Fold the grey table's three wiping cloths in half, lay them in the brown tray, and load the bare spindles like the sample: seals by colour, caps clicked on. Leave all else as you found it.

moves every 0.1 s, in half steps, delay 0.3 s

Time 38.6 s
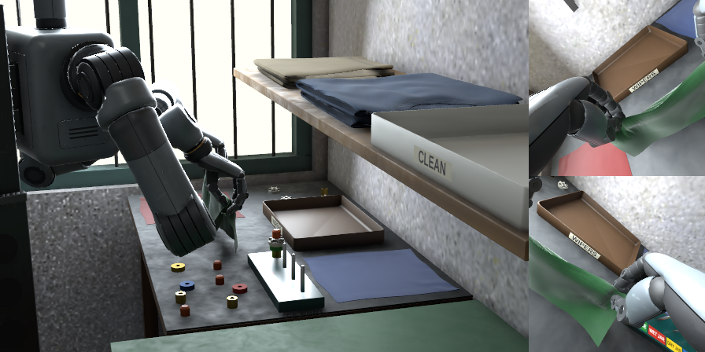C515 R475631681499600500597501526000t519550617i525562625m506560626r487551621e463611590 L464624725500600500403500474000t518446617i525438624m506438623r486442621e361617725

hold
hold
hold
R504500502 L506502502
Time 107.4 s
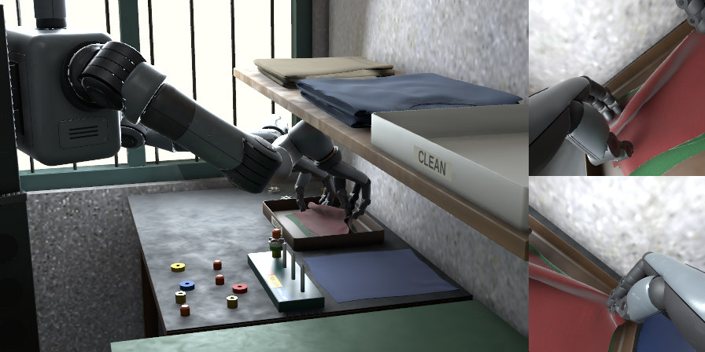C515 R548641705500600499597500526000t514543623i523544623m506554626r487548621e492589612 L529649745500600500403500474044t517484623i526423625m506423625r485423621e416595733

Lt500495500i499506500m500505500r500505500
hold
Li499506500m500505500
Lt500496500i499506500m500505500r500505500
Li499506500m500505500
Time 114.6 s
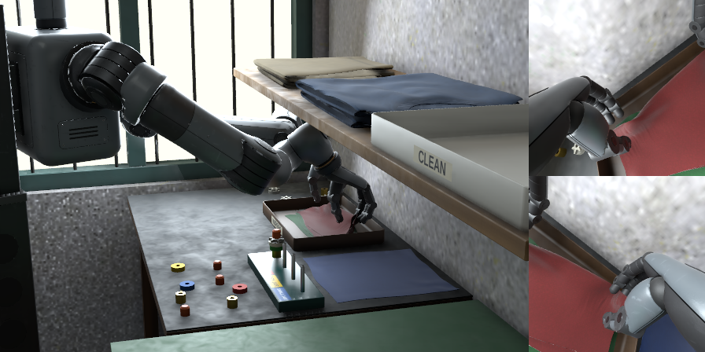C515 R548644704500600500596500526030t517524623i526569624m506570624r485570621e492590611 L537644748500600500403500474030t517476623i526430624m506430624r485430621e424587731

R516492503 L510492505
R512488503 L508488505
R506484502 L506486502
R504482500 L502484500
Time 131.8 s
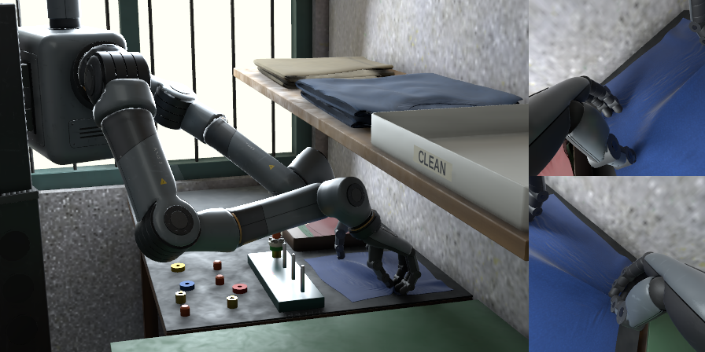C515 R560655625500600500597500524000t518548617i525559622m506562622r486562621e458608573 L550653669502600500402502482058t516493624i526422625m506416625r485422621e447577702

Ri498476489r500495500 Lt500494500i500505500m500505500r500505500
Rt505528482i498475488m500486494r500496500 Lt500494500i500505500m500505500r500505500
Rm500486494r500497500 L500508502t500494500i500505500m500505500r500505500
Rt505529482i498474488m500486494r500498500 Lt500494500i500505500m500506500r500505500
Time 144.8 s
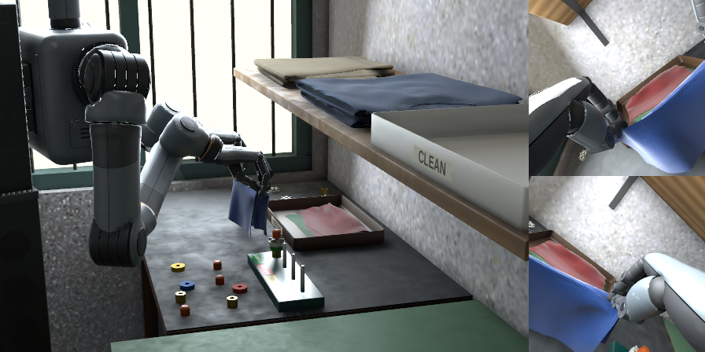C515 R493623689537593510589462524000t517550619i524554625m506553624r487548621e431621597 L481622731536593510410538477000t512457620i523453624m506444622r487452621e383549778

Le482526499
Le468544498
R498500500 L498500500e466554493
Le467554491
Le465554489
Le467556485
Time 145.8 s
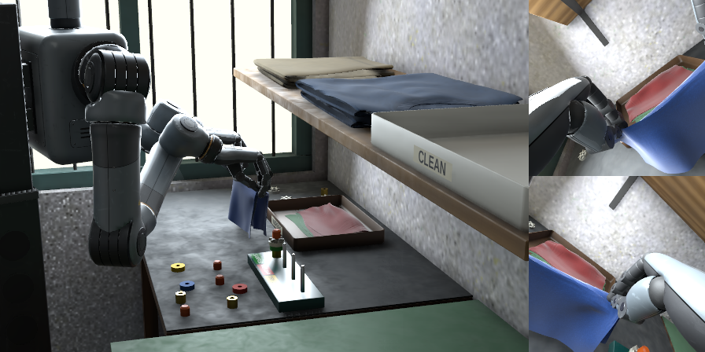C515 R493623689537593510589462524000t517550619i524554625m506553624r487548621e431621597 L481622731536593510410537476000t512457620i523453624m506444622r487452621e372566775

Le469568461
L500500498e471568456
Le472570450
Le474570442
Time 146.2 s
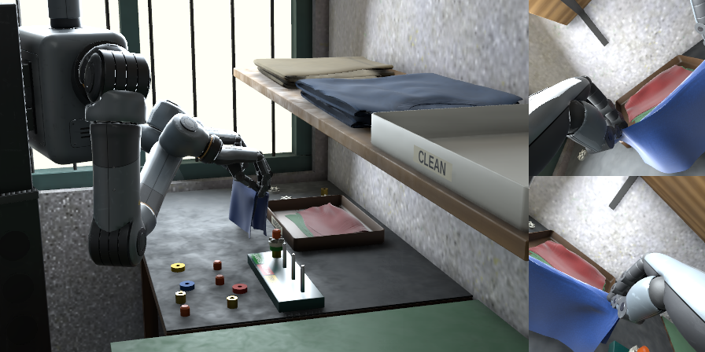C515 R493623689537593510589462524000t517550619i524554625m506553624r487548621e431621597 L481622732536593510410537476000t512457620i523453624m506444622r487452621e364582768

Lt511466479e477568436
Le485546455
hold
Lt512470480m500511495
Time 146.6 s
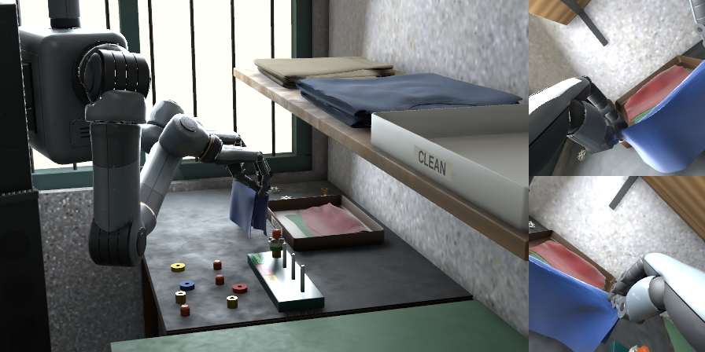C515 R493623689537593510589462524000t517550619i524554625m506553624r487548621e431621597 L481622731536593510410537476000t511456619i523454623m506443622r487452621e360594759

hold
Lt512471481
L500498500t511478485i499513491
Li499512492
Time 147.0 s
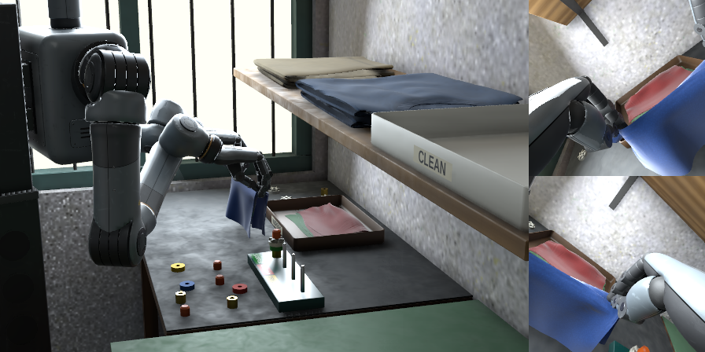C515 R493623689537593510589462525000t517550619i524554625m506553624r487548621e431621597 L481622731536593510410537476000t511448616i523462620m506442623r487452621e358599753

R502502500e510500499 L502500500t505514508i501487506m500501501
R506504500500500502500e518500497 L506504500t505511508i501485506m500503501r500497500
R506504500e514500499 L506504500498500502500i501486505m500504500
Re506500500 L504502500i501489504m500506499
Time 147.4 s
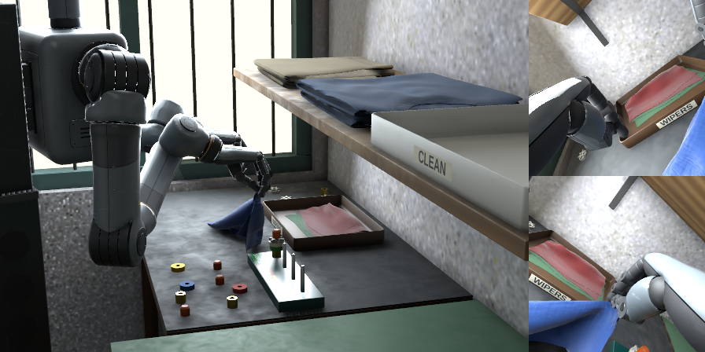C515 R493623689537593510589462524000t517550619i524554625m506553624r487548621e432621597 L481622732536593510410537476000t512448616i523463619m506441624r487452621e358599753

Lt505507504m500507499
Lt504508503m500508499
Lt504503501i500494503m500505498
Lt503504501i501493503
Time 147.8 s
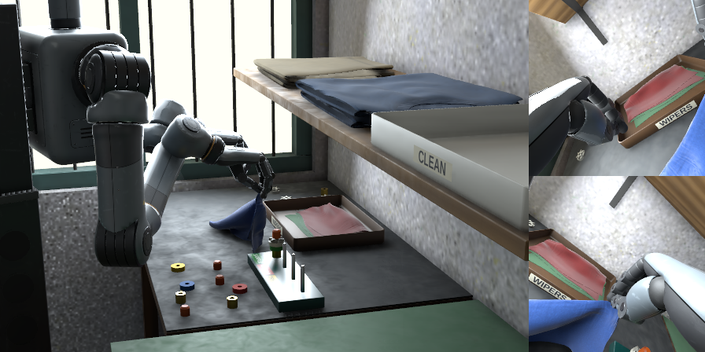C515 R494624689536593509590463524000t517550619i524554625m506553624r487548621e434621596 L482623732535593509410536476000t512450620i523458621m506441626r487449621e359599754

hold
Lt502504501
Lm500504498
Lt501505501
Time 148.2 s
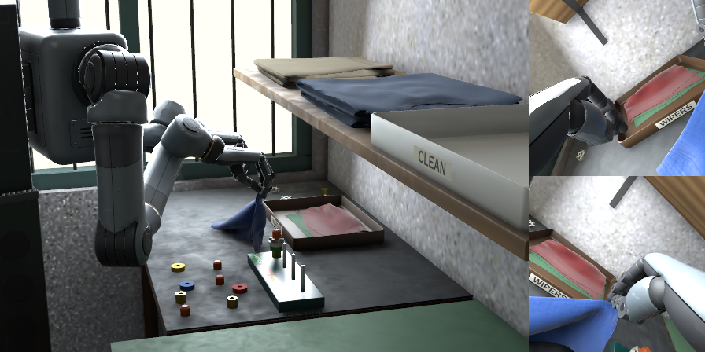C515 R494624689536593509590463524000t517550619i524554625m506553624r487548621e434621596 L482623732535593509410536476000t512450620i523457621m506441627r487449621e359600754

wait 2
Lt501504502i501492504
Lt500505502i501491504m500503499r500499500
L496502500500500502500t498513503i501484506m500496500r499491501
L492504501498500506500t496529503i503471506m500487500r498478501
L486506503497500510500t494538501i503466504m500476500r497468500
L482506503497500512500t502530500i503472500m500480499r498476499
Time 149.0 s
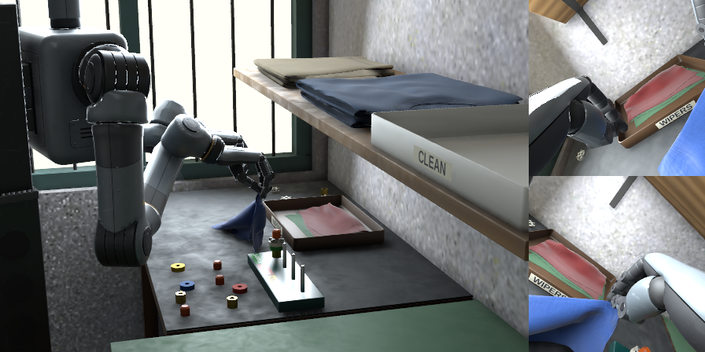C515 R494624689536593509590463524000t517550619i524554625m506553624r487548621e434621597 L482623732535593509410536476000t511452620i523454623m506441626r487449621e359599754

L480508500497500514500t505518500i502483498m500484499r499486499
L476510502497500518500t507507500i501490497r500495499
L474510502495500518500i500496498
L476510504495500518500
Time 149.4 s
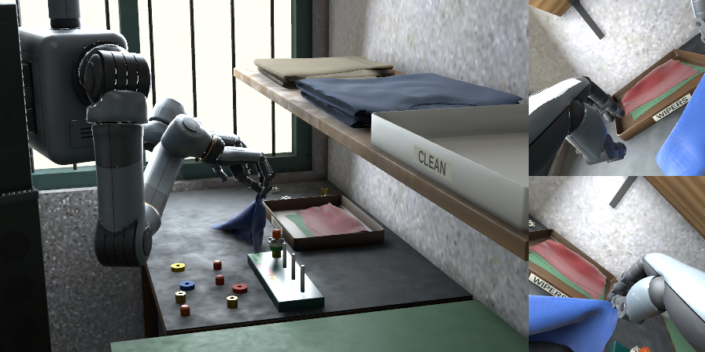C515 R494624689536593509590463524000t517550619i524554625m506553624r487548621e434621596 L479624732529595508408530475047t507485622i526423629m506421626r484420622e359598755

L476512504495500518500t502500500i500500499m500500499
L476510502495500518500t502500501
L478510502497500516500
L480508502497500514500
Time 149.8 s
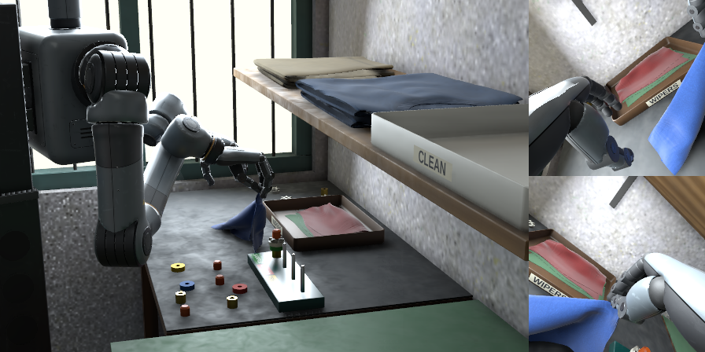C515 R494624689536593509590463524000t517550619i524554625m506553624r487548621e434621596 L473627733516599504405516474061t514492622i527414626m506414625r484415621e358594758

L484506503497500512500
L490504501497500508500t501500500
hold
hold
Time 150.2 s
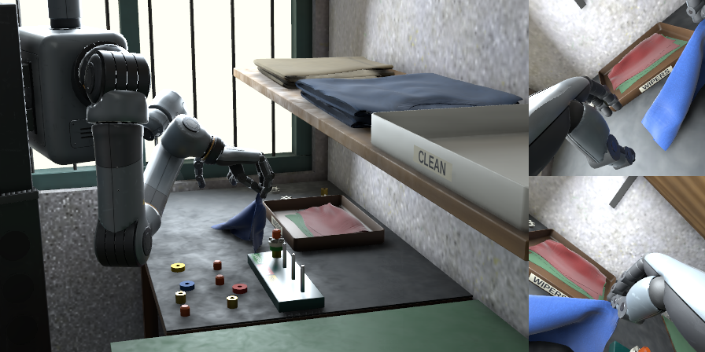C515 R494624689536593509590463524000t517550619i524554625m506553624r487548621e434621596 L468629733506600501404506474061t516492623i527415625m506414624r484415621e358592760

L500500500
hold
Lt500496500i500501499m500503500r500503500
L504502498500500504500t500494500i499507499m500505500r500505500
L508504497499498508500t500494500i499509499
L516506495497496510500t500495500i499505500m500505500r500505500
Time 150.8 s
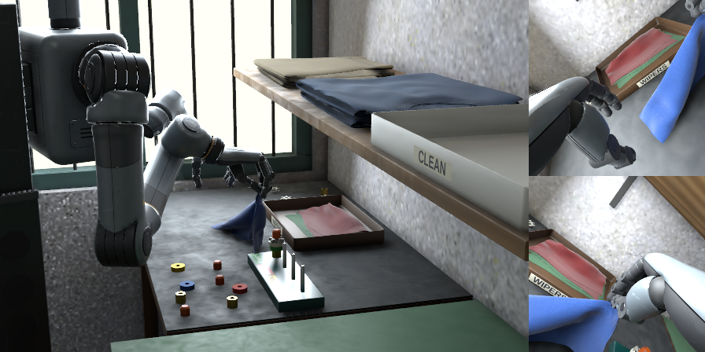C515 R494624689536593509590463524000t517550619i524554625m506553624r487548621e434621596 L467630733502600500403502474061t517492623i527415625m506414624r484415621e358591760

L521508494495496514500t500496500i500504500m500505500r500505500
L525510492493496517500t500496500m500505500
L527512490494496520500t501489499i499506499m500503499
L529512490494494520500t500499500i500501500m500501500
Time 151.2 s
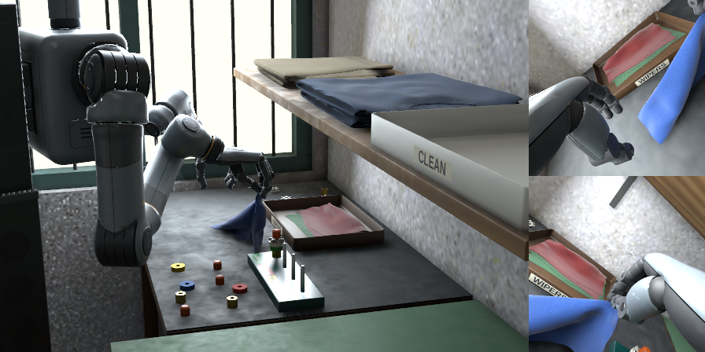C515 R494624689536593509590463524000t517550619i524554625m506553624r487548621e434621596 L469631733496600499404496472048t517486623i526422624m506420624r485421621e362593761

L529512490494494520500t501491499i500505500m500503500
L529514490492494519500t499504501i500498501m500500501
L529512490492494519500
L529512490494496520500
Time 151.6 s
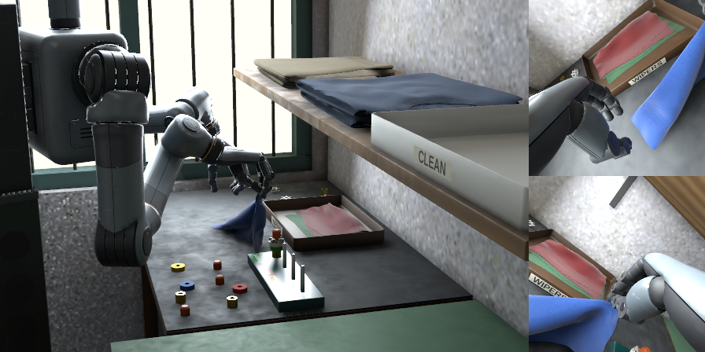C515 R494624689536593509590463524000t517550619i524554625m506553624r487548621e434621596 L475634730480598493407479469038t517479623i526426624m506424624r485424621e378596760

L529512490495496518500t500502500
L527514490493494517500
L525514490493494517500
L515516491495496514500
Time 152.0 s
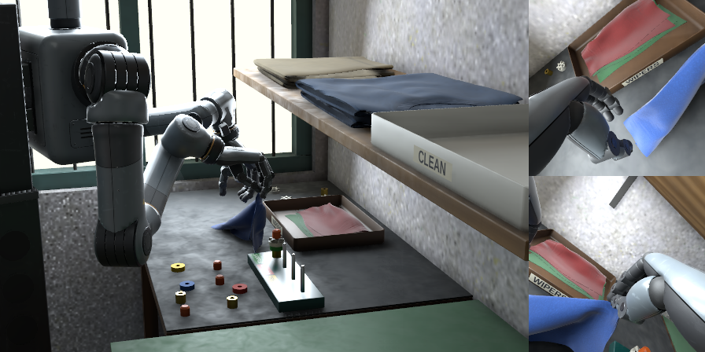C515 R494624689536593509590463524000t517550619i524554625m506553624r487548621e434621596 L480636728468594488412465467041t517482624i526425625m506424625r485424621e388597758

L507520492497498510500
L494524494
L488526493e490502501
L486526495
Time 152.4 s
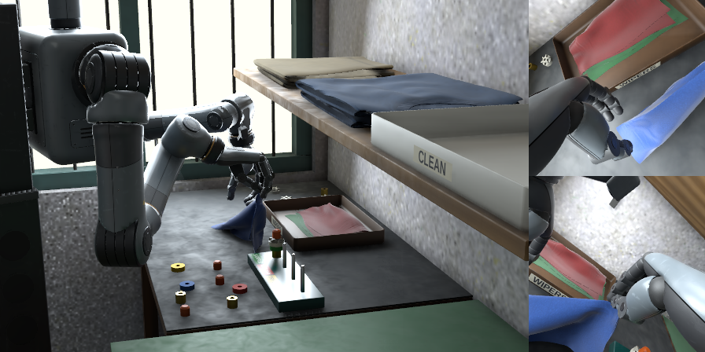C515 R494624689536593509590463524000t517550619i524554625m506553624r487548621e434621596 L484639726457589482418454466041t517482623i526425625m506424625r485424621e398597755

L486526495
L488524495
L490520495
L492516495
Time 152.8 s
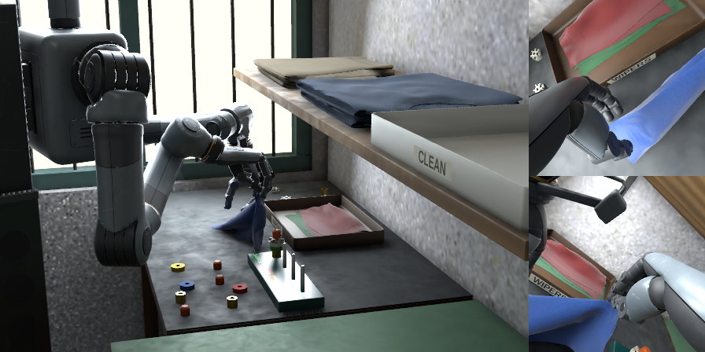C515 R494624689536593510590463524000t517550619i524554625m506553624r487548621e434621596 L482645724456588482419453466041t517482623i526425625m506424625r485424621e397598755

L494512498
hold
hold
hold
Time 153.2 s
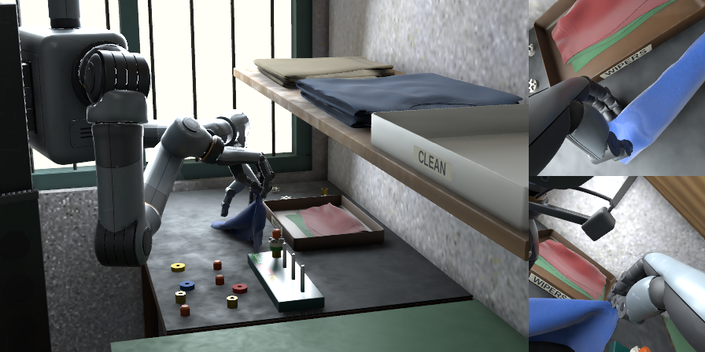C515 R494624689536593509590463524000t517550619i524554625m506553624r487548621e434621596 L480649723456588482419453466041t517482623i526425625m506424625r485424621e394600754

hold
hold
hold
Lm500499500
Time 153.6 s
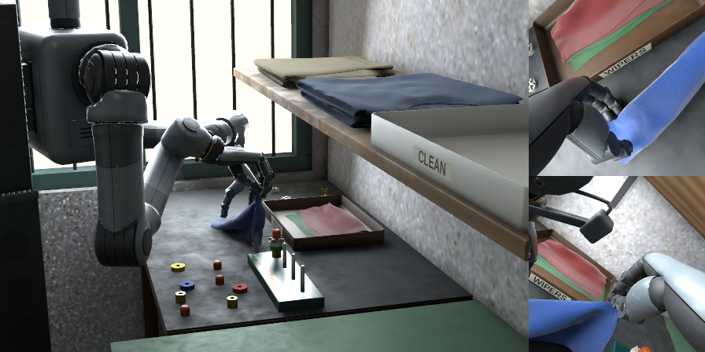C515 R494624689536593509590463524000t517550619i524554625m506553624r487548621e434621596 L480649723457588482419453466041t517482623i526425625m506424625r485424621e394600754

L500500498
L503500492502500498500
L505498488502500494500
L505498488502500494500
L505498492
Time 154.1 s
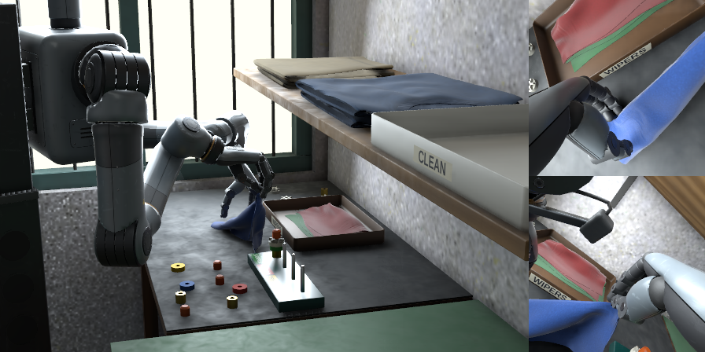C515 R494624689536593509590463524000t517550619i524554625m506553624r487548621e434621596 L480649723457588482419453466041t517482623i526425625m506424625r485424621e394600754

R500500500 L502500494
hold
hold
hold
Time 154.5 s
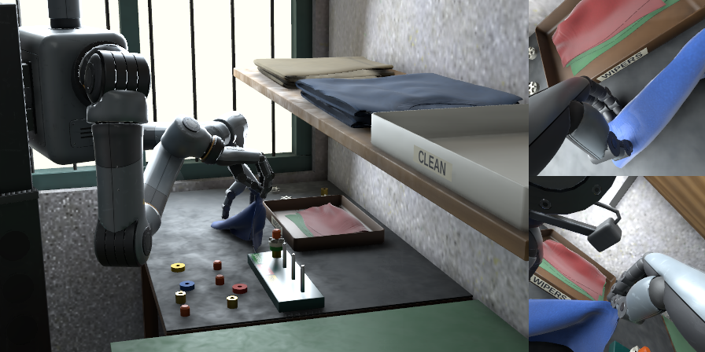C515 R494624689536593509590463524000t517550619i524554625m506553624r487548621e434621596 L481649721459590483417456465041t517482623i526425625m506424625r485424621e395600753

Lt500495500i500505500m500505500r500505500
hold
Li500505500m500505500r500505500
Lt500496500i500505500m500505500r500505500
Li500505500m500505500r500505500
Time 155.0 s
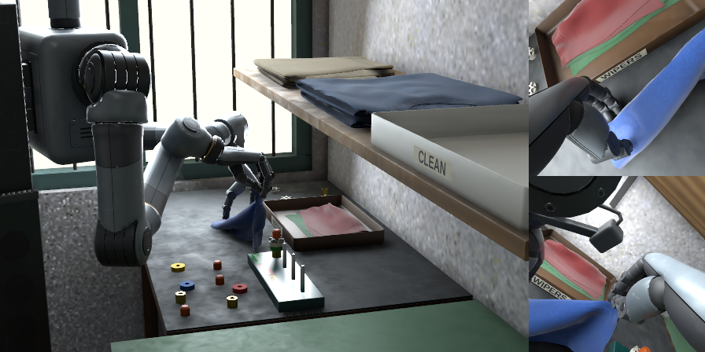C515 R494624689536593509590463524000t517550619i524554625m506553624r487548621e434621596 L481649721459590483417456465037t517480623i526427625m506426625r485426621e395600753

Lt500496500i500505500m500505500r500505500
Lt500496500i500505500m500505500r500505500
Lt500496500i500505500m500505500r500505500
Lt500496500i499505500m500505500r500505500
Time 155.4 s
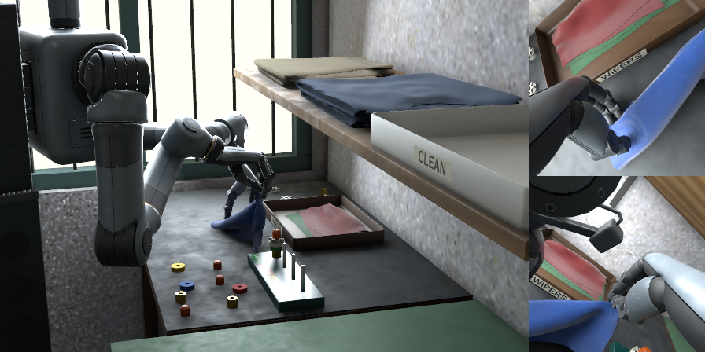C515 R494624689536593509590463524000t517550619i524554625m506553624r487548621e434621596 L481649721459590483417456465025t517475624i525434625m506433625r486433621e395600753

Lt500496500i499506500m500505500r500505500
Lt500496500i499506500m500505500r500505500
Lt500495500i499506500m500505500r500505500
Lt500495500i499506500m500505500r500506500
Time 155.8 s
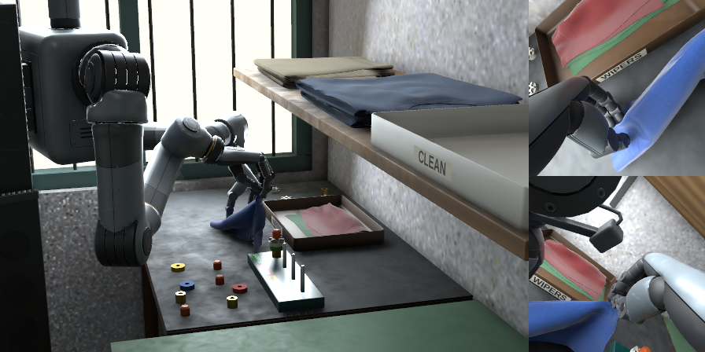C515 R494624689536593509590463524000t517550619i524554625m506553624r487548621e434621596 L481649721459590483417456465016t517471624i525439625m506438625r486438621e395600753

Lt500495500i499506500m500505500r500506500
Lt500495500i499507499m500506500r501506500
Lt500495500m500506500r501506500
Lt500494500m500506500r500505500
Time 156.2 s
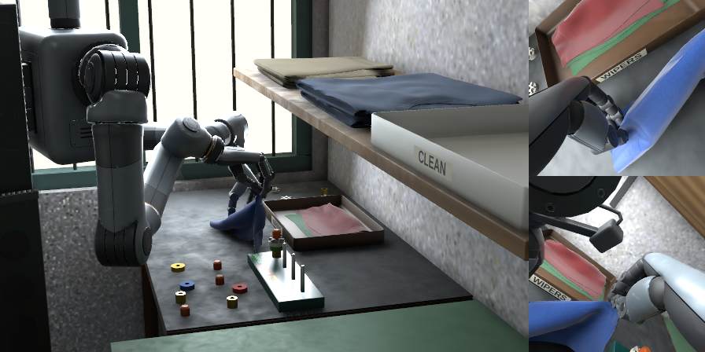C515 R494624689536593509590463524000t517550619i524554625m506553624r487548621e434621596 L481649721459590483417456465004t517466624i524446625m506444625r487445621e395600753

Lt500496499i500503499m500503499
Lt502479492i499514494m500506496
Lt505462480i498524488m500511493
Lt509451469i498531483m500514492
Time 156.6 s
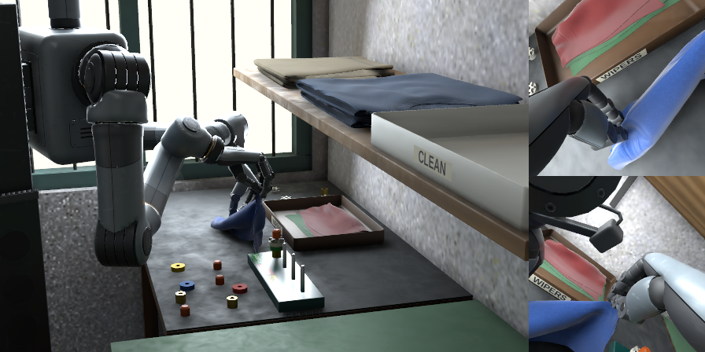C515 R494624689536593509590463524000t517550619i524554625m506553624r487548621e434621596 L481649721459590483417456465000t517464625i524448625m506450625r487452621e395600753

Lt509452470
hold
hold
hold
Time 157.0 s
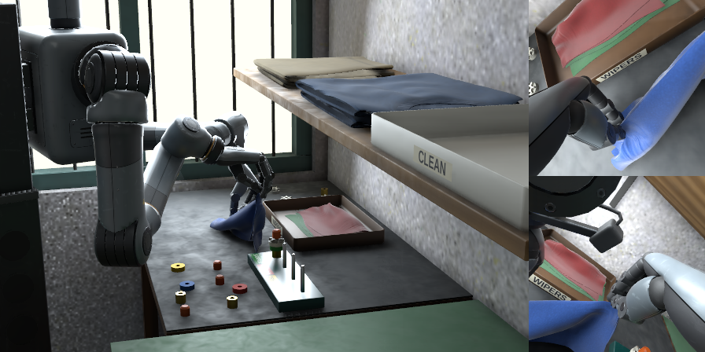C515 R494624689536593509590463524000t517550619i524554625m506553624r487548621e434621596 L481649721459590483417456465000t514460623i524451624m506455623r487452621e395600753

hold
hold
hold
hold
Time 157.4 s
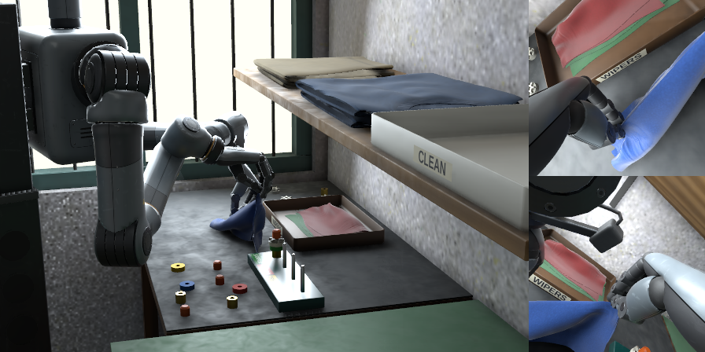C515 R494624689536593509590463524000t517550619i524554625m506553624r487548621e434621596 L481649721459590483417456465000t514460623i524450625m506454623r487452621e395600753

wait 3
L500496502500500498500
L500492504502500496500
L498488506502502494500
L498484506503502492500
L497480508503502490500
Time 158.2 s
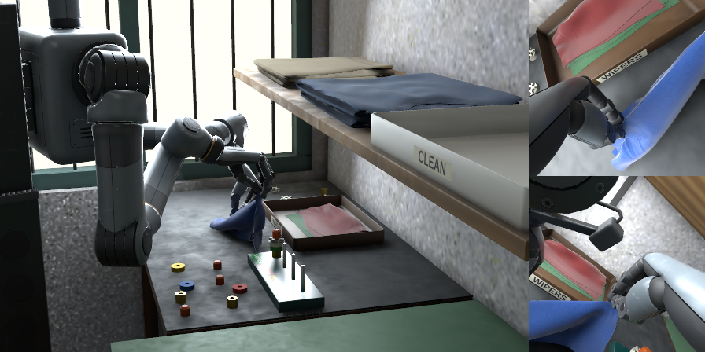C515 R494624689536593509590463524000t517550619i524554625m506553624r487548621e434621596 L481649721460590483417457465000t514459623i524450625m506454623r487452621e394600753

L497478510505504488500
L499476510505504488500
L499476508503504488500
L499478510503504488500
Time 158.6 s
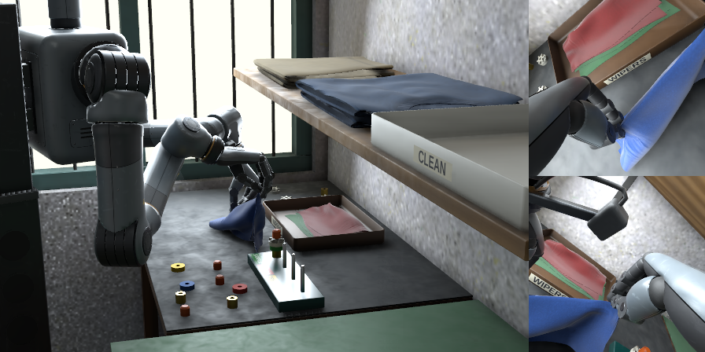C515 R494624689536593509590463524000t517550619i524554625m506553624r487548621e434621596 L481645723467593487413464466000t514459623i524450625m506454623r487452621e391599756

L497478510505506488500
L497476508505506486500
L499476508505506486500
L499476508503506486500
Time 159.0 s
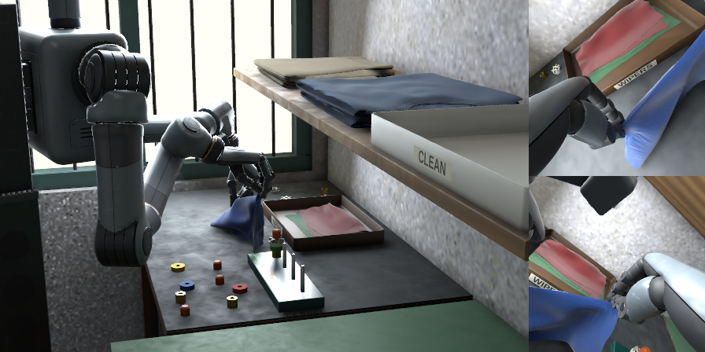C515 R494624689536593509590463524000t517550619i524554625m506553624r487548621e434621596 L481640725474596490410472468000t514459623i524450625m506454623r487452621e388598757

L499476508503506486500
L500478506505506486500
L500476506505506484500
L500476504503506484500
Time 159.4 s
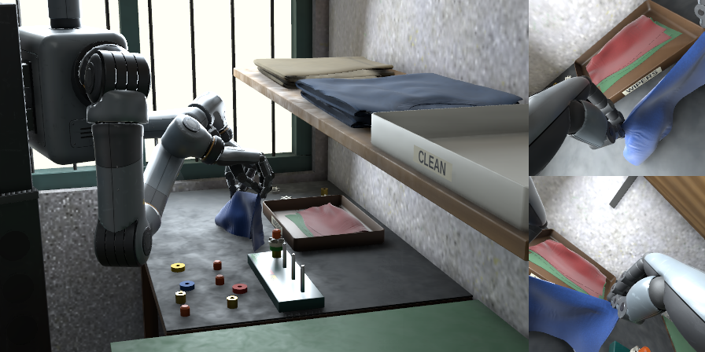C515 R494624689536593510590463524000t517550619i524554625m506553624r487548621e434621596 L481634727485599495405484472000t514459623i524451625m506454623r487452621e382597760

L500476504503504486500
L500476504503504486500
L500478504503506486500
L500478502503506486500
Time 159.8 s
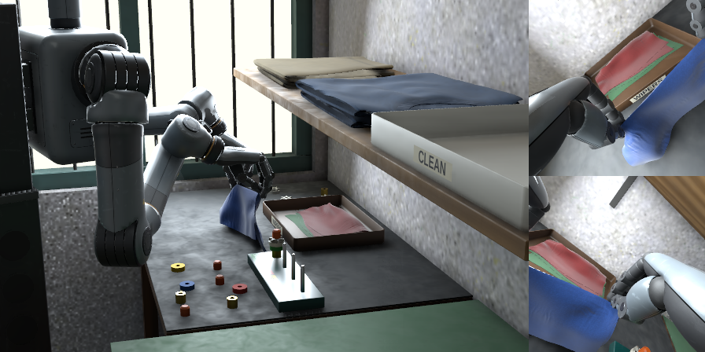C515 R494624689536593510590463524000t517550619i524554625m506553624r487548621e434621596 L481629728496600498403496476000t514459623i524451625m506454623r487452621e377595761

L500482502503504488500
L500486502503502490500
L500490502500502494500
L500494502
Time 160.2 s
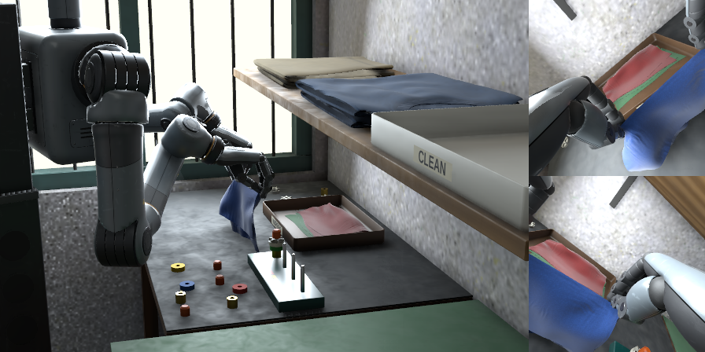C515 R494624689536593510590463524000t517550619i524554625m506553624r487548621e434621596 L481625729506600501402506480000t514459623i524451625m506454623r487452621e373594761

hold
hold
hold
hold
